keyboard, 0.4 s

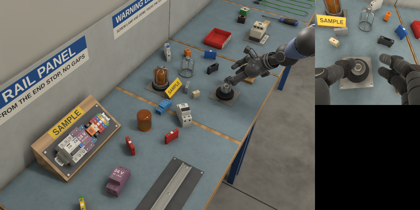R 309 794 982, -46 73 51, 62 -14 77, 46, tips 0 -35 177, 15 34 178, -15 34 178. Base. Camera 903, 0 70 71, 100 0 0

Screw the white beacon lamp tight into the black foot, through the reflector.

> d38 r13 w36 k11 l10 x6 thumb 0 4 0 index 0 -3 0 middle 0 -2 0
